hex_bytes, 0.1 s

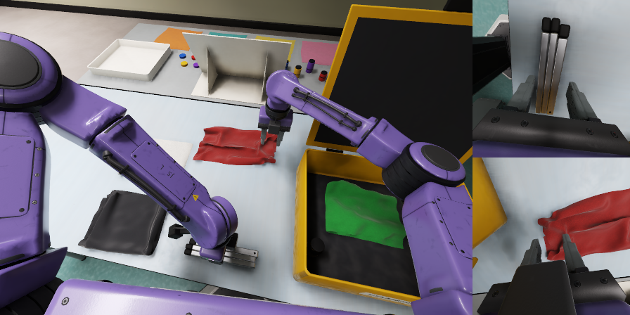R 115 535 453, 0 100 0, -98 0 18, 40. L -43 588 129, 1 100 1, 23 -1 97, 57. Base. Head 6 54. Camera 644, 0 81 58, 100 0 0

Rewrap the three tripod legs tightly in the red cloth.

80C80081880080080091F85E8797A87FB8008F06E0800800800800800
